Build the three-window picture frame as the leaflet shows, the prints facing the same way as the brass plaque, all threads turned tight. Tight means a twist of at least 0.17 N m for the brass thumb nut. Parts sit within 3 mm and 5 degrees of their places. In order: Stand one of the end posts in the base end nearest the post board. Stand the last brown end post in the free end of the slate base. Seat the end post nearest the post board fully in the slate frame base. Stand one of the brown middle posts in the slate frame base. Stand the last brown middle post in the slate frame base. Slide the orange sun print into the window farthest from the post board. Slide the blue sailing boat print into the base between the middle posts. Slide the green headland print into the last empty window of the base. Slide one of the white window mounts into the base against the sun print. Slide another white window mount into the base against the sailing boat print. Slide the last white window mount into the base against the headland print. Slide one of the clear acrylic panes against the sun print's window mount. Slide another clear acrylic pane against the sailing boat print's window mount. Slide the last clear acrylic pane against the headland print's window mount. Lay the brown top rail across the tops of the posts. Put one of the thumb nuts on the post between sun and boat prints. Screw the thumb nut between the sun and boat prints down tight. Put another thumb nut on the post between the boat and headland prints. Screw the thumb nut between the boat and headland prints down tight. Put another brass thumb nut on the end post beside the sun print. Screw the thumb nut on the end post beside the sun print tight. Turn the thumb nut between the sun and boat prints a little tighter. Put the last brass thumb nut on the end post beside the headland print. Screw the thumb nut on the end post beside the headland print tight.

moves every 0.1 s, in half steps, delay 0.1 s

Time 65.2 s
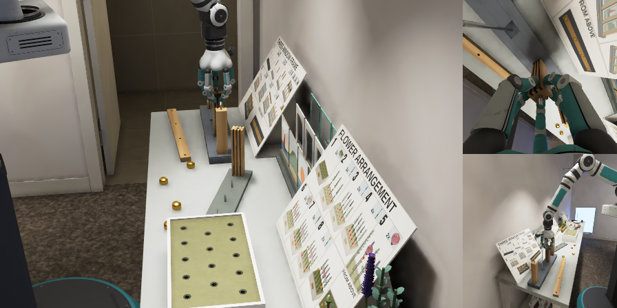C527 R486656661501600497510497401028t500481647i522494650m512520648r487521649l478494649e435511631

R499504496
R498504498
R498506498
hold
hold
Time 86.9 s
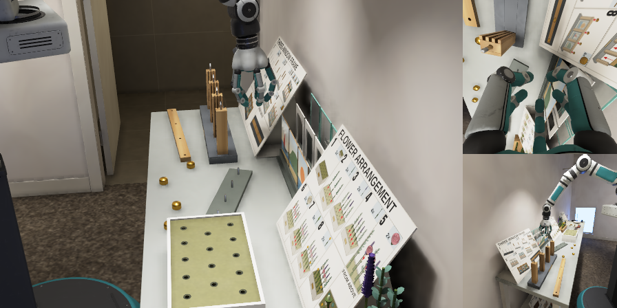C527 R517645617513599494585486450047t500469647i530490647m519526647r481525647l470490647e443506606

R541508402499468496500
R541508404499468496500
R541508404497470495500
R541506402497470495500
R539508401499466496500
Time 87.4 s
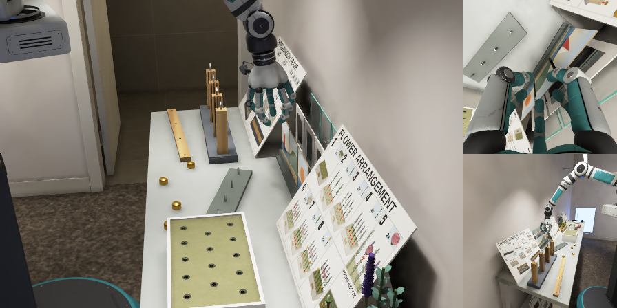C527 R529647591517598497595482476047t500469647i530490647m519526647r481525647l470490647e448511591

R541508402499460496500
R541512404497452495500
R538514407497458495500
R535516415499476496500
R528516432
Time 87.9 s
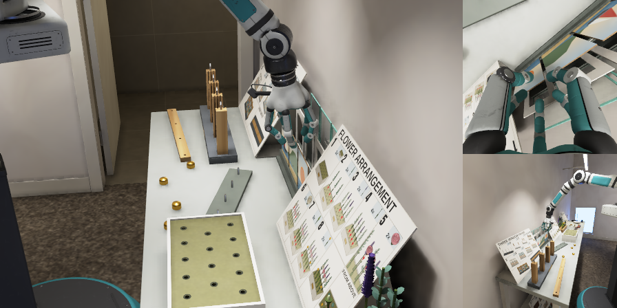C527 R540651566521598503597479509047t500469647i530490647m519526647r481525647l470490647e451522576

R518516456498498500500
R508512479498498500500
hold
hold
hold
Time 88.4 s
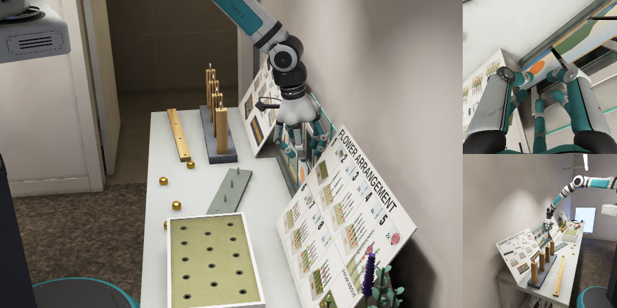C527 R543654560521598502597479511047t500469647i530490647m519526647r481525647l470490647e452528573

hold
hold
R497498504
R495498505
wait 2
Rt500502500i502499500m499499500r501499500l497499500
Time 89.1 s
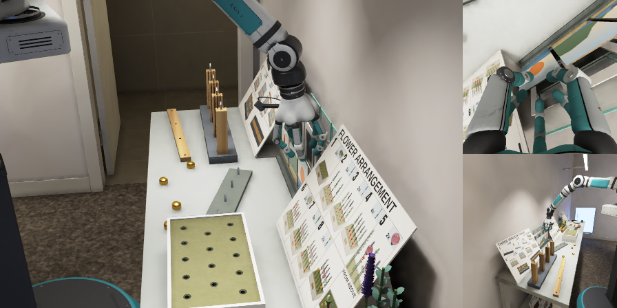C527 R543654560521598502597479511047t500469647i530490647m519526647r481525647l470490647e452528573

Rt500508502i504499500m496495501r504495501l495499500
Ri504499500
Rt500510500m496495501r504495501
Rt500509498m496495500r504495500
Rm496494500r504495500
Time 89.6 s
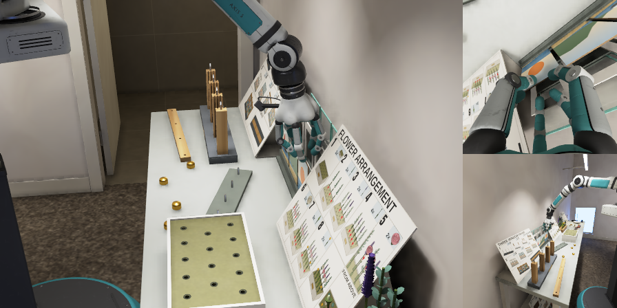C527 R543654560521598502597479511029t500481647i535489647m514520648r486520648l465489647e452528573

Rm495494498r505494499
Rt500501500m496495499
Rm498497499r502497499
hold
hold
R498504500
